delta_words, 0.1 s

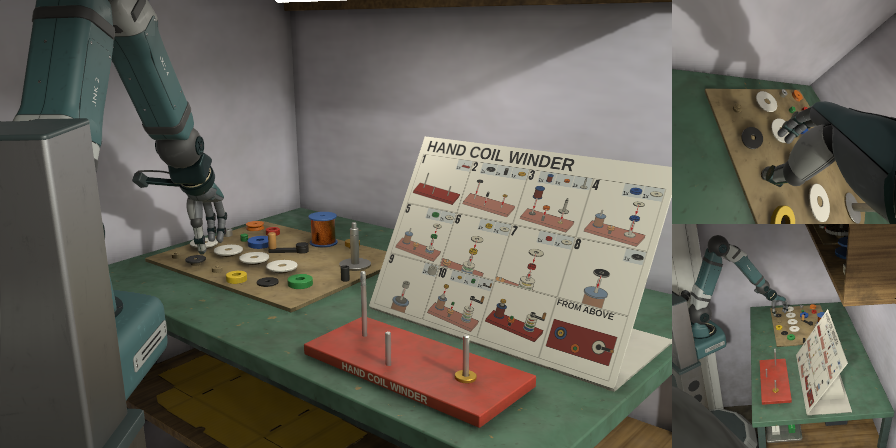R -257 432 1355, 1 100 1, 23 -1 97, 51, tips 15 14 125, 24 80 125, 6 80 125. Base. Camera 495, -1 29 96, 100 4 0

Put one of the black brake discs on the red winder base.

R left 27 down 7 away 21 ccw 3 close 1t500500500i500500501m500500500 B500500500
